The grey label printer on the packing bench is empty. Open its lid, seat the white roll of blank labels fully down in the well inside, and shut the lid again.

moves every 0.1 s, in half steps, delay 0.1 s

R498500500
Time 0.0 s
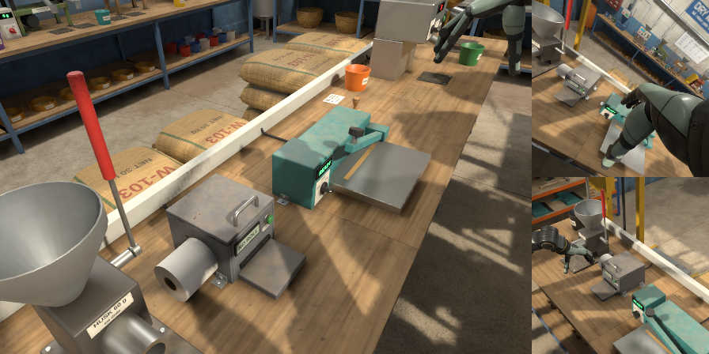C536 R596548402500600500417500556096t515488623i521606624m504606625r487607622e622507367

R482508500t500503501i500497501m500496500r500496500
R457522499500500502500t500507501i500493501m500493500r500493500
R426540497503500504500t500510501i500490501m500490500r500490500
R401554496t500511500i500490500m500490500r500490500
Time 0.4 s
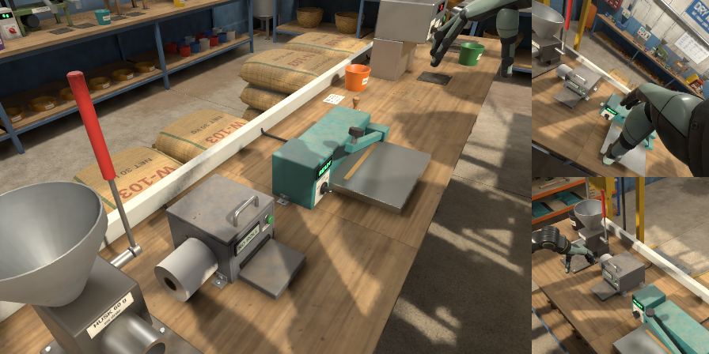C536 R591551402499600500417499556088t515495624i521598626m504599625r488599622e618510366

R385564495503500505500t500510500i500490500m500489500r500490500
R376568493503500505500t500510500i500490500m500489500r500490500
R374568494503500505500t500511500i500490500m500489500r500489500
R374568494505500505500t500511500i500490500m500489500r500489500
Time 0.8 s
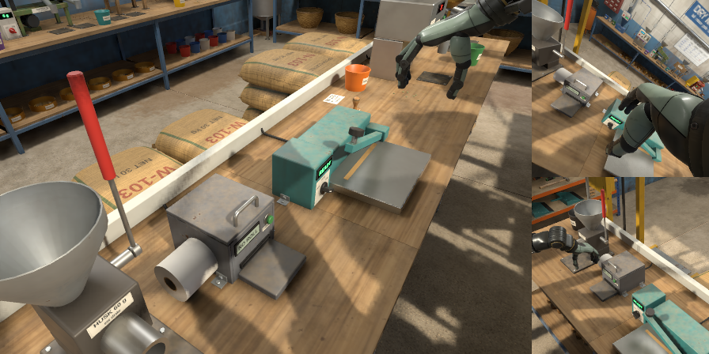C536 R573561401497600502418496556062t515508624i521585626m504585625r488586622e604519365

R374568494505500505500t500511500i500489500m500489500r500489500
R374568494506500507500t500510500i500489500m500489500r500489500
R374570494t500510500i500489500m500489500r500489500
R374570494504500507500t500509500i500495500m500495500r500495500
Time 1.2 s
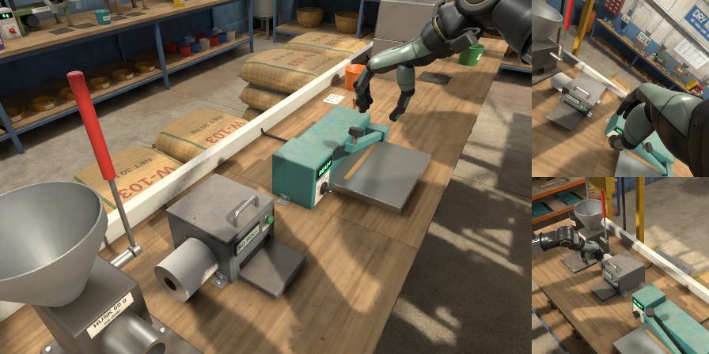C536 R553572400494600504418493556035t515521624i521571626m504571625r488572622e589529363

R374570494504500507500t500503500i500496500m500496500r500496500
R374568494t500503500m500498500
R374570494503500505500t501507498i500493498m500496499r500498500
R374570496505500505500t500501500i500499500m500499500
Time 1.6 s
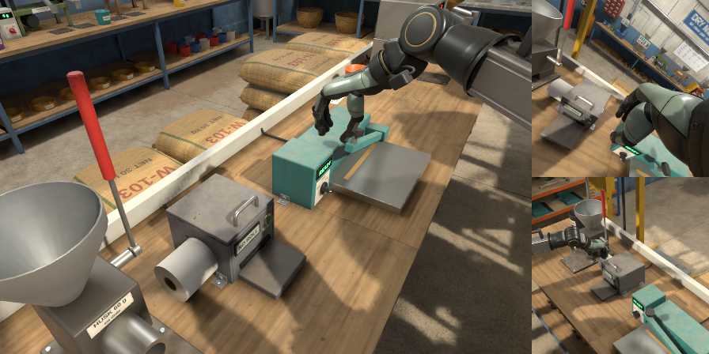C536 R533583399492599506418490556024t515527624i521566625m504567625r488568622e573539362

R374570496506500507500t500500501
R374568496t499498501
R378566495504498507500
R384564494
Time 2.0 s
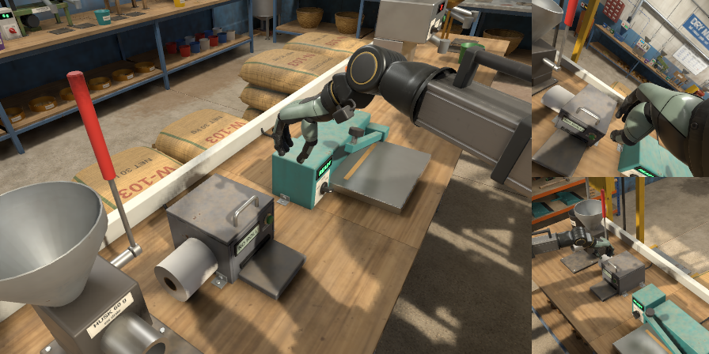C536 R513594399489599508418486556024t515527625i521567626m504567625r488568622e557549362

R399556495503500505500
R413548496503500504500
R438534497503500504500
R463520498
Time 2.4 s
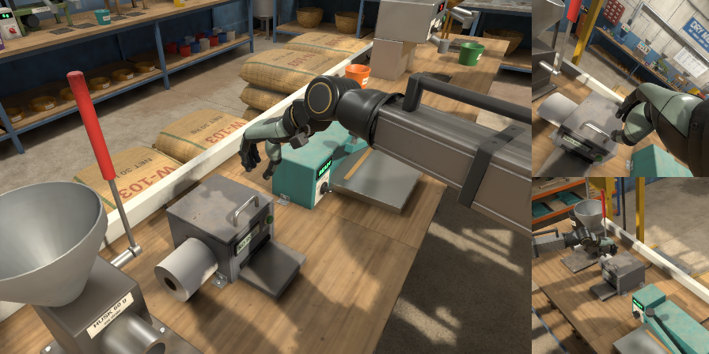C536 R498603398486599509418483555024t515527625i521567626m504567625r488568622e545557361

hold
hold
hold
R498504500
R496524499
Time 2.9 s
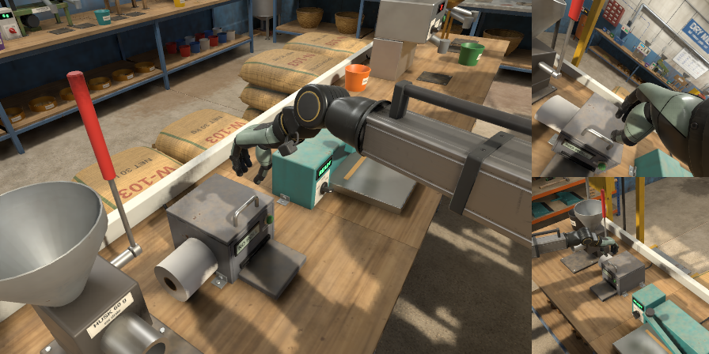C536 R496604398486598510418483555024t515527625i521567626m504567625r488568622e544558361

R492550500
R486576501
R482592504
R482594504
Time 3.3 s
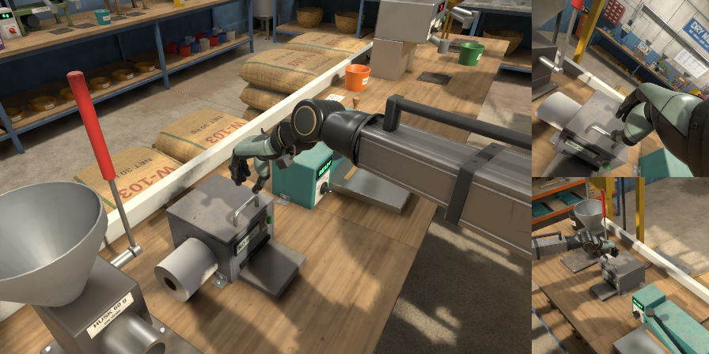C536 R495614398486598510418483555024t515527625i521567626m504567625r488568622e542566361

R487588505
R489572504
R493556506
R495534503
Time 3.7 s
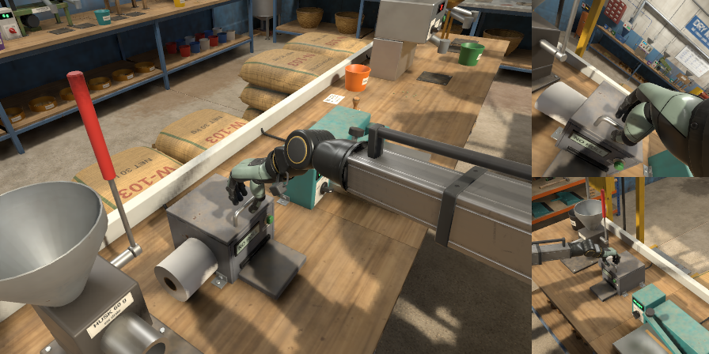C536 R493626398486598510418483555024t515527625i521567626m504567625r488568622e540577362

hold
hold
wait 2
Rt500504500i500496500m500496500r500496500
Rt500506500i500494500m500495500r500495500
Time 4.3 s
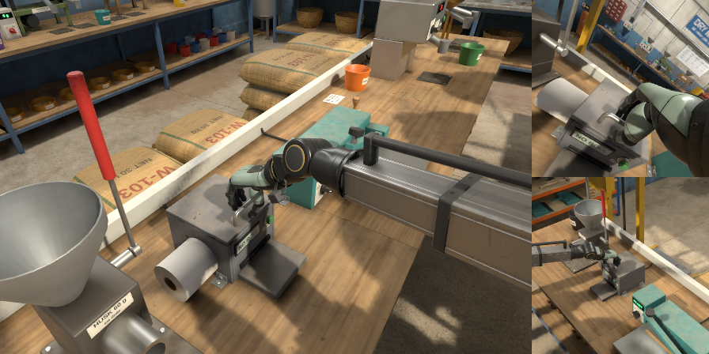C536 R492629398486598510418483555024t515527625i521567626m504567625r488567622e540579363

Ri500494500m500495500r500495500
Rt500505500i500494500m500495500r500495500
Rt500505500i500494500m500495500r500495500
Rt500505500i500494500m500495500r500495500
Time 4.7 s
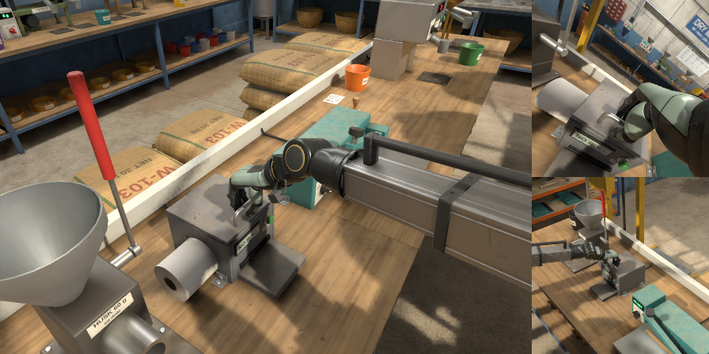C536 R492628398486598510418483555011t515534625i521559626m504560626r488561622e540579363

Rt500505500i500493500m500495500r500495500
Rt500505500i500494500m500495500r500495500
Rt500505500m500494500r500494500
Rt501506498i500494498m500499499r500493500
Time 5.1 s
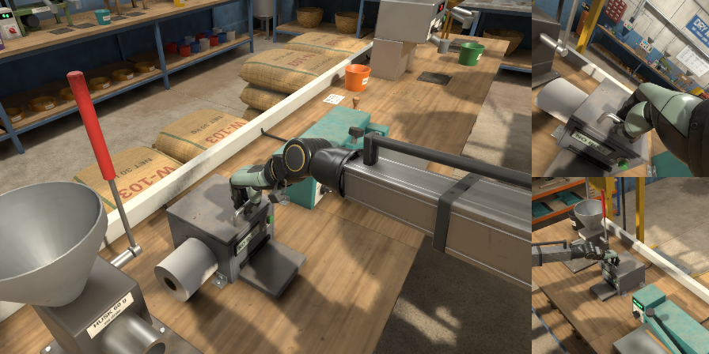C536 R492628399486598510418483555000t515539625i521553627m504554626r488554622e540579363

Rt502515494i499489496m500498498r500494500
Rt503524489i498484493m500496497
Rt503525488i498483492r501495498
R502498500
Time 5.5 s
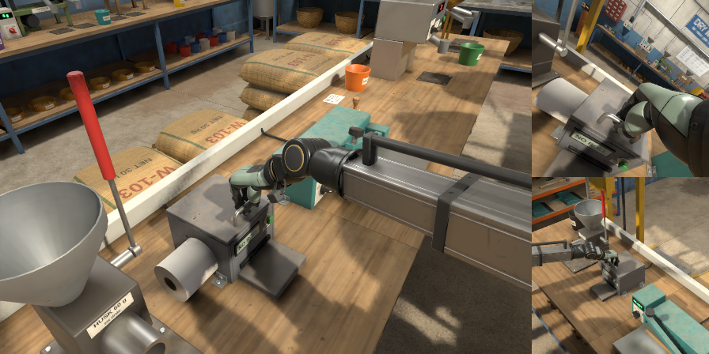C536 R492629399486598510419483555000t515541624i520552626m504550623r487549622e540579363

Ri500484493
R502496500t503524489i500484493
R502490500
R500480498
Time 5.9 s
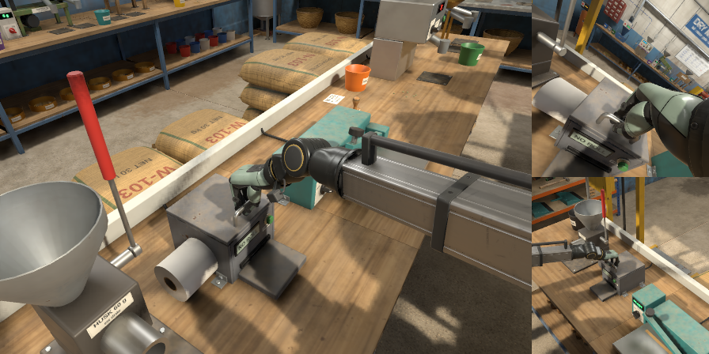C536 R492629399486599509419483556000t517539624i528550625m504548623r488547621e539579363

R494462501500498498500
R485436507
R473406516499498496500
R458398525497498495500
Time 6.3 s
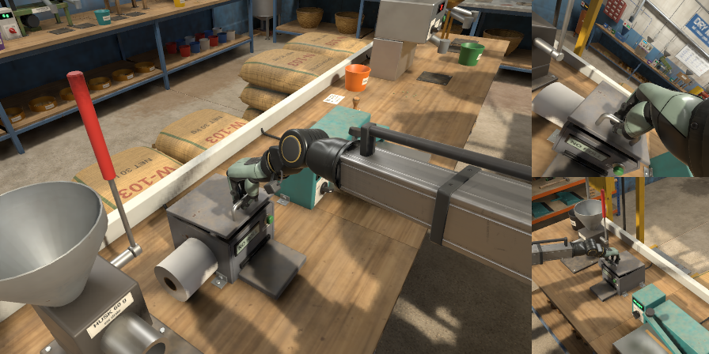C536 R490622401487599509419484556000t516539624i527549625m504548622r488546621e537573365

R444390536497498495500
R430392545497500495500
R419400554497500495500t503525489i493488493
R408412560
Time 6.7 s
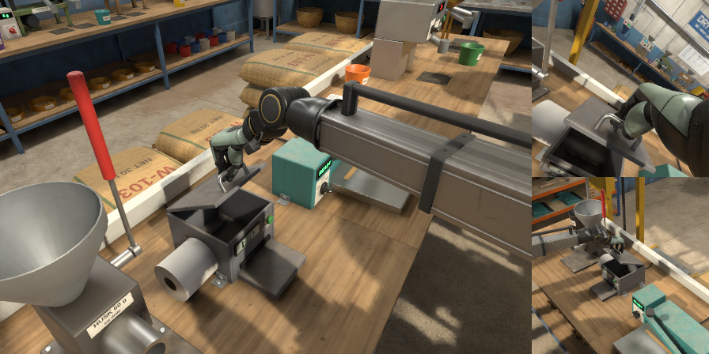C536 R480605407490599507418488556000t516540624i526547625m504548623r488545621e527558372

R401428566497498495500
R396444569t504524489i493487493
R396460571497498495500
R405476563
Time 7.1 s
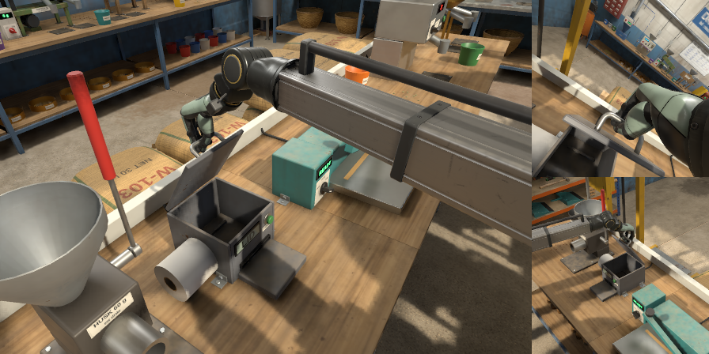C536 R465595417493600505418491556000t515544622i523548625m504549623r488545621e511548384

R419488554497500496500t506521491m501498499
R443494539
R466496523t507519492i497485493
Ri496484492
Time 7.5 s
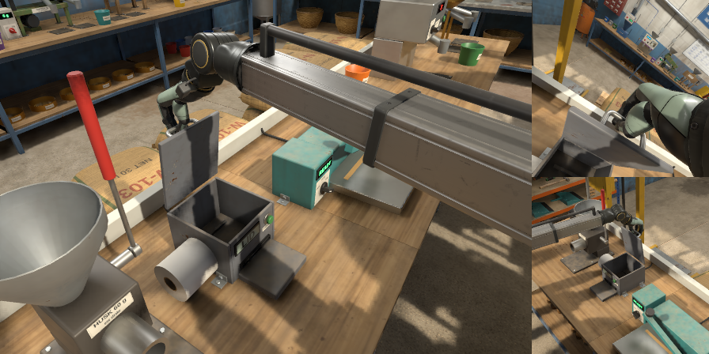C536 R455594424494600504418493556000t514545622i522550625m505550623r488545621e499546392

hold
Ri498483492
Ri496483492
hold
R498496500t504509496i497491496m500498499
R498494500t500499500i500499500m500499500
R496492501i501500500m500501500r500501500
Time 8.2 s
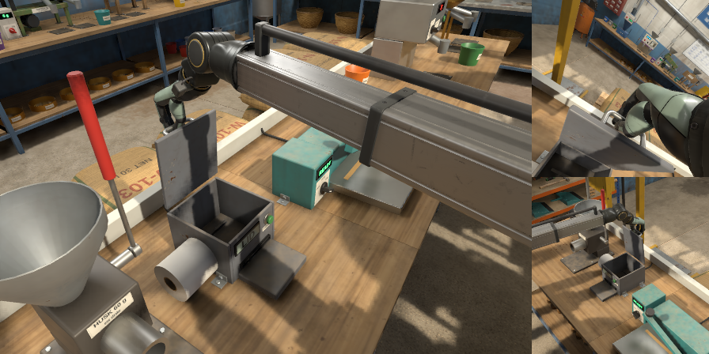C536 R454594425494600504418493556000t515544623i523551626m505550624r488545621e499546392

R496490503i501500499
R496488503t500500499i500500499m500502500r500502500
R496486503t500501499i500502499m500502500r500502500
R500476500t501498499i501508500m500505500r500506500
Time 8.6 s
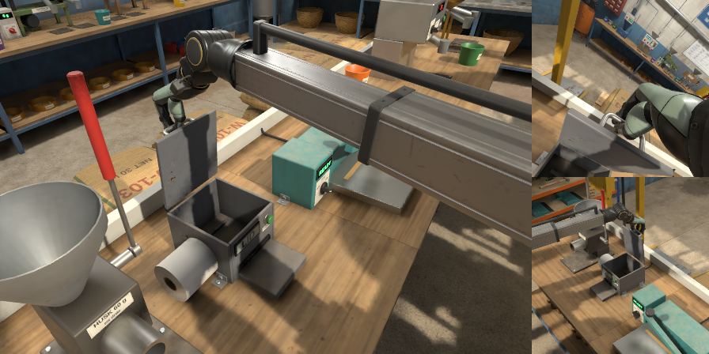C536 R453593425494600504418493556000t514540623i523551626m505552624r488547620e498545392

R504460497500500502500t501492500i500514498m500510501r500508500
R509434494503500504500t501486500i499515499m500513501r499518501
R516402487503500505500t500482500i499512500m500513501r499521499
R525394464503500505500t500483500i498510501m499512501r500515500
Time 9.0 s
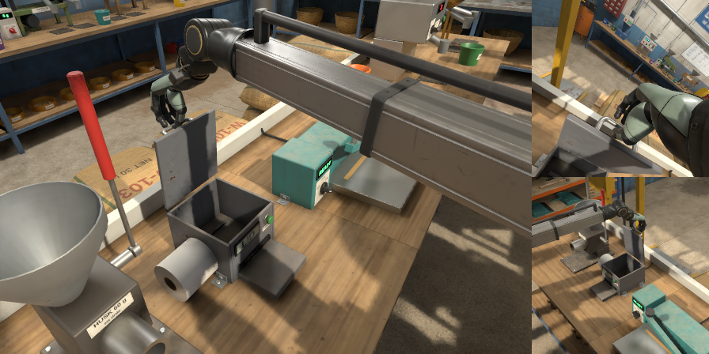C536 R454585424493600505418491556025t515526623i523567625m505565624r487565621e500539391

R533404432t500488501i498510501m499512501r500513500
R540436398t500491501i499511500m500512500r500510501
R543468375500500498500t500492501i499511500m500512500r500511500
R542506369497500496500t500491500i500511500m500511500r500510500
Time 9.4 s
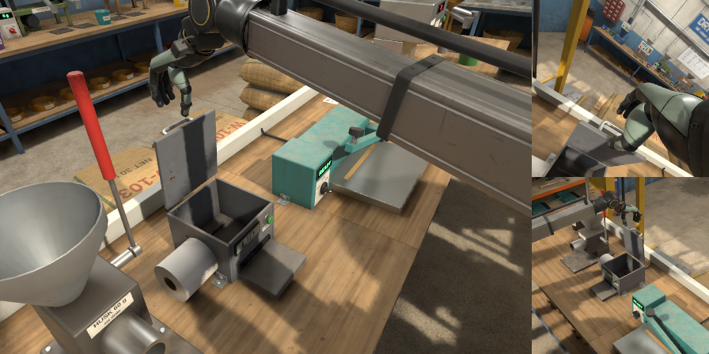C536 R459572412491599506418489556053t515512624i521580625m504581625r487581622e506529379

R537544374497500495500t500490500i500511500m500511500r500510500
R533582393494500493500t500489500i500511500m500511500r500511500
R524612417494498493500t500489500i500510500m500511500r500511500
R516630441t500489499i500508500m500511500r500511500
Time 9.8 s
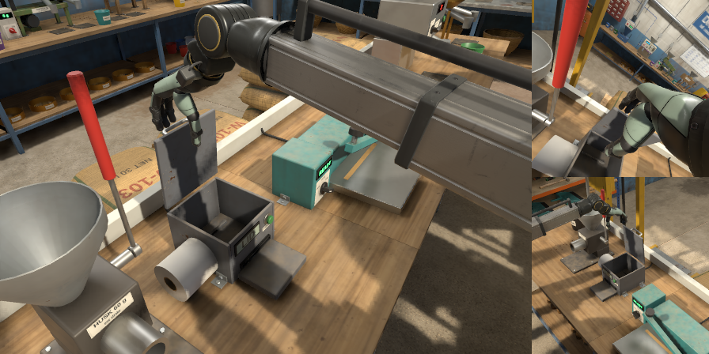C536 R465582393494600504418493556081t515498625i521595626m504595625r487595622e511536362

R508642460497498495500t500490499i500510499m500511500r500509500
R499648465497500495500t500493499i500509499m500508500r500507500
R489648468497500495500t500496499r500505500
R479644468497500495500
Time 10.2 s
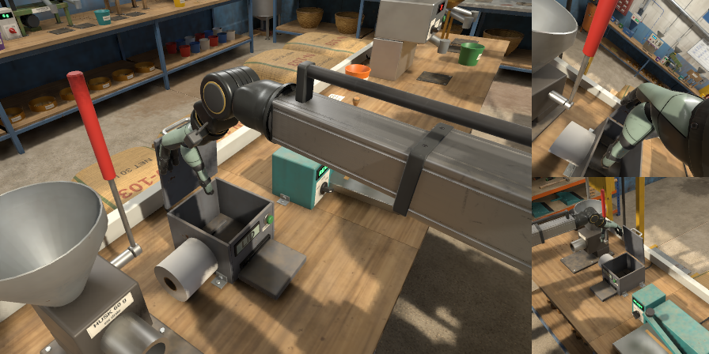C536 R465605387497600502417496556096t515488623i521605624m504606625r487605622e511555357

R470636465497500495500
R464622465
R462602467497500496500
R470574476
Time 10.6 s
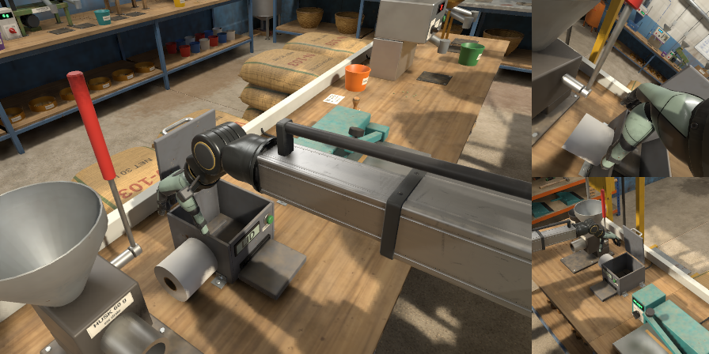C536 R461625382500600501417499556096t515488623i521604625m504606625r487606622e505572353

hold
R492518493
hold
hold
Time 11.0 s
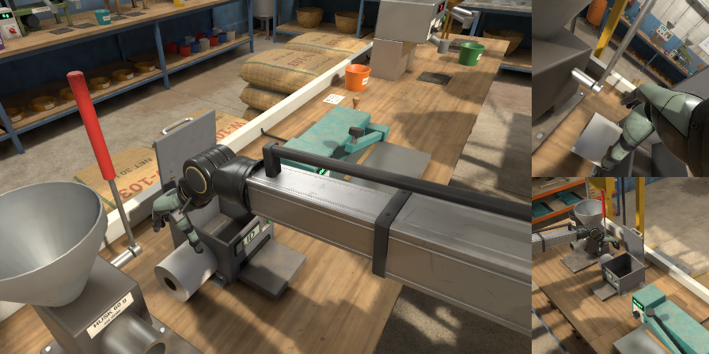C536 R458631380500600500417500556096t515488623i521604625m504606625r487606622e503577352

hold
hold
hold
R500498502
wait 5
Rt500498499i500505498m500501499
Rt500491496i500512494m500507496r500504498
Rt500483491i500518490m500515491r500512493
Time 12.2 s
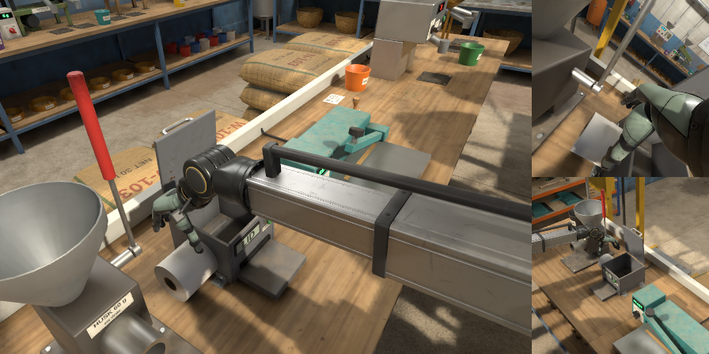C536 R458631380500600500417500556096t515485622i521607624m504608624r487607621e503577352

Rt501480486i500521485m500517489r500515490
Rt498486489m500516488r501515489
Rt499493493i500511490m500511491
Rt500497496i500504495r500509493
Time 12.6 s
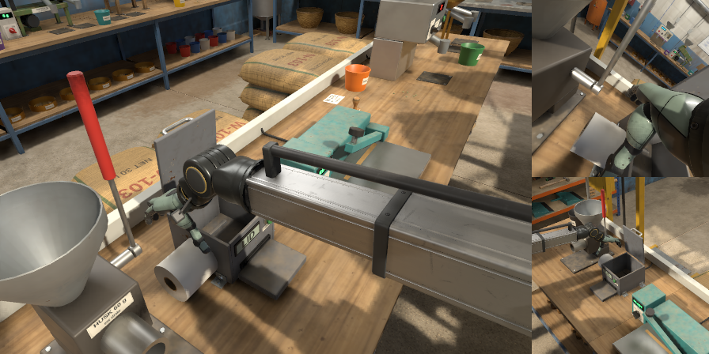C536 R458631380500600500417500556096t514465609i521628609m504628610r488625609e503577352

Rr500506495
Rt501501501i500495503m500498501r500499501
R500520500t500505506i500492507m500494505r500493506
R500548500t500509507i500490508m500491507r500489509
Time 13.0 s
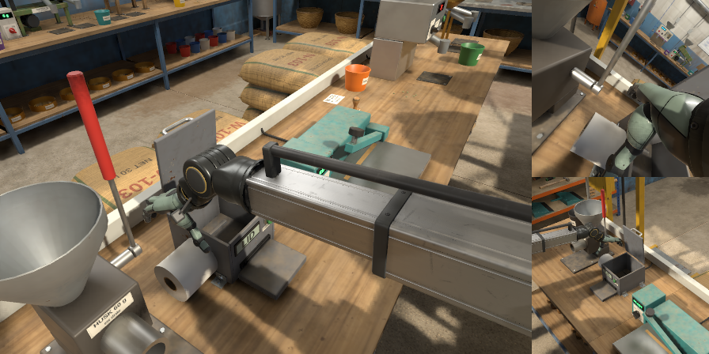C536 R458631380500600500417500556096t515466609i521626611m504628610r488626609e503577352

R500580500t500511508i500495504m500490509r500495504
R500602500t500503502i500495504m500495504r500495503
R502606500m500496503
R502600500t500499499
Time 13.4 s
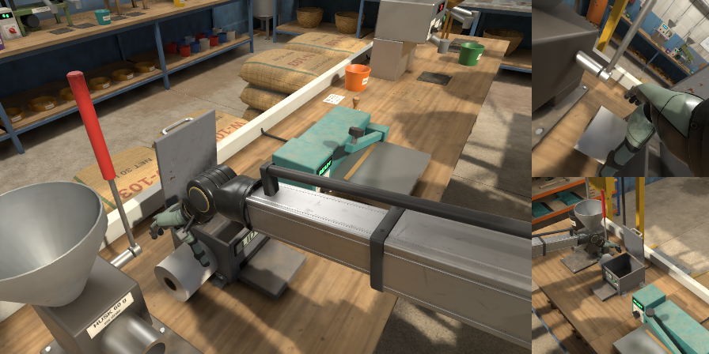C536 R458645380500600500417500556096t515473615i521618617m504619618r488619614e503589352

R502582502t500502501
R500566502t500503502
R500544500t500503501i500497501m500498500
R500524500t500501501i500500499m500499500
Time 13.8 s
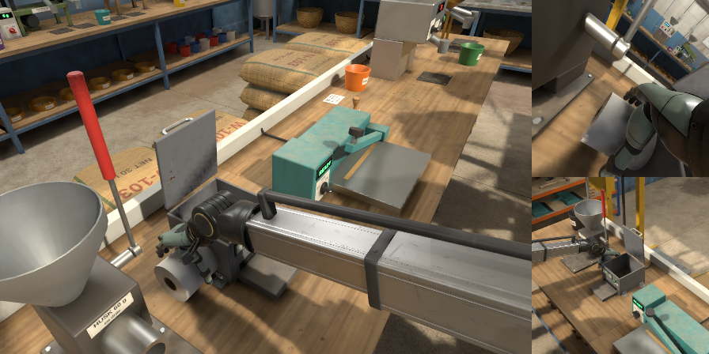C536 R458657380500600500417500556096t515476616i521617618m504617619r488618614e502600353

Ri500501500m500501500
Ri500502499m500501500
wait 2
Rt500503501i500496502m500497502r500498502
Rt500506503i500495503m500495503r500496503
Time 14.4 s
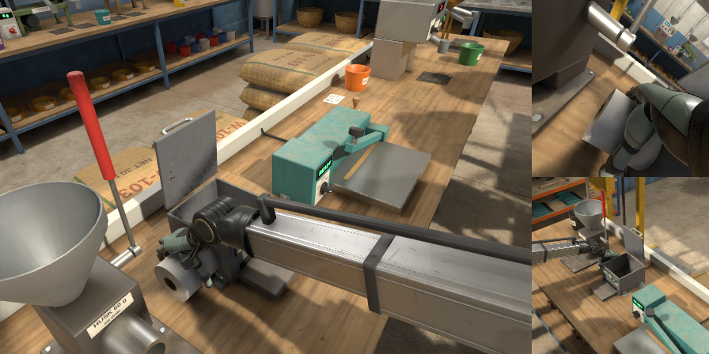C536 R458658380500600500417500556096t515476617i521617617m504618619r488618615e502601353

Rm500495503r500496503
Rt500503502i500497503m500495503r500495503
Ri500497503m500495503r500495503
Rt500501500i500495503m500495503r500495503
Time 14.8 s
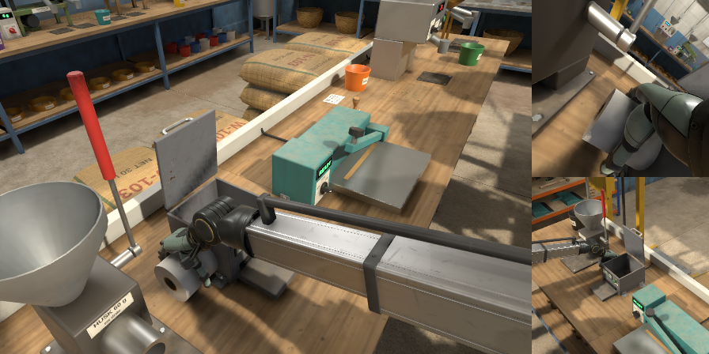C536 R458658380500600500417500556096t515482620i521613621m504611623r488613619e502601353

Rt500503501i500492503m500495502r499495503
Rt500504502i500496501m500495501r499494502
Rm500495500r500494501
Rt500503502i500502499m500495500r500495500
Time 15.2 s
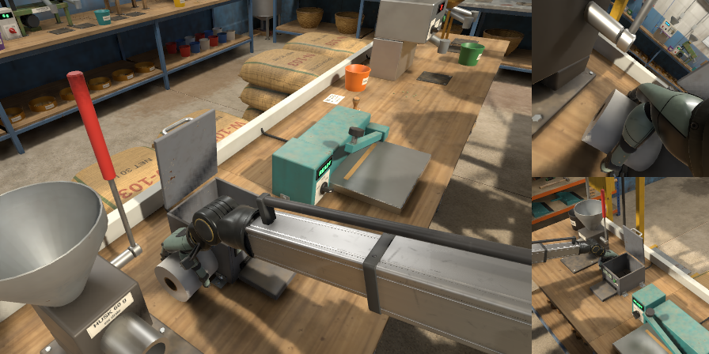C536 R458658380500600500417500556096t515485621i521606624m504605625r487606622e502601353

Rt500499499m500494500r500496500
Rm500494500r500496500
Rt500514504i500495502m500496501r500499500
Rt500530506i500485504m500492501r500496501
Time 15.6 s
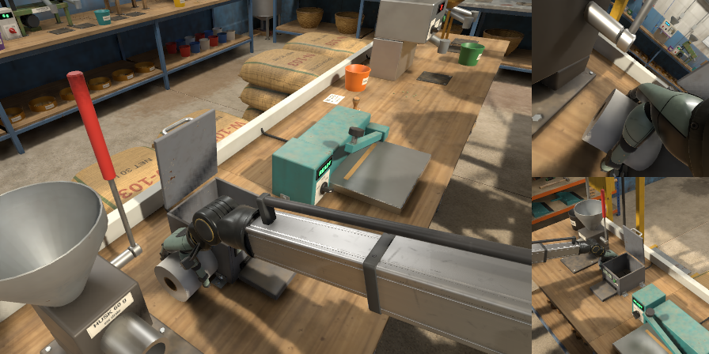C536 R458658380500600500417500556096t515484621i521608623m504600625r487600622e502601353

Rt501545503i499477504m500487500r500494501
Rt502543502i499477504m500483500r501492501
Rt501540501r501491501
Rm501482500r501490501
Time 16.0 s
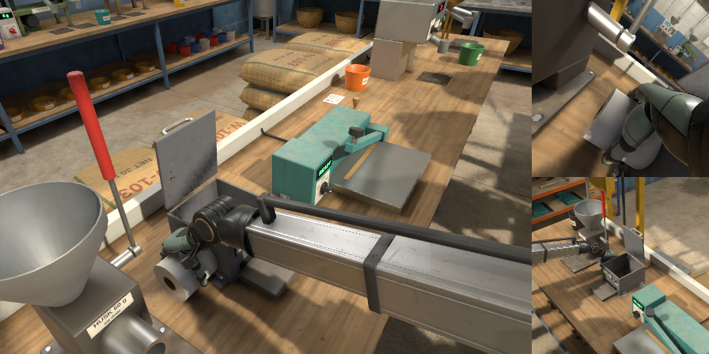C536 R458658380500600500417500556095t516492624i521604624m504601625r487601622e502600353

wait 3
Rt498539501
R501494496
R503476487
R504452473
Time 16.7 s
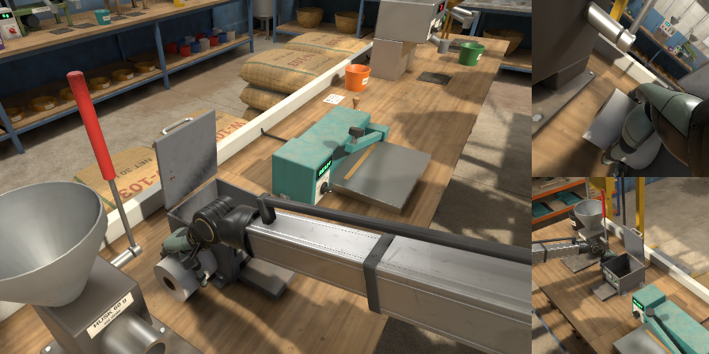C536 R459658379500600500417500556096t517492623i520604624m504601625r487601622e503600352

R508422460
R511398447
R514384438t497539501i500478504
R516374438
